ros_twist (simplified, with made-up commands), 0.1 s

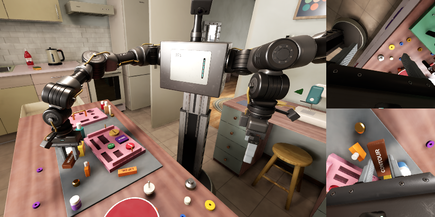R 666 -319 930, 0 -1 -100, 54 -84 1, 35. L 452 331 1082, 0 0 -100, 100 0 0, 110. Base. Camera 947 266 1413, -80 -41 -43, -46 89 2

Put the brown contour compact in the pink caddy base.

right_twist: {linear: {x: -0.193, y: -0.040, z: 0.099}, angular: {x: 0.02, y: 0.00, z: 0.64}}
right_gripper: {position: 0.030}
left_twist: {linear: {x: 0.000, y: 0.000, z: 0.000}, angular: {x: 0.00, y: 0.00, z: 0.00}}
left_gripper: {position: 0.110}
cmd_vel: {linear: {x: 0.000, y: 0.000}, angular: {z: 0.00}}
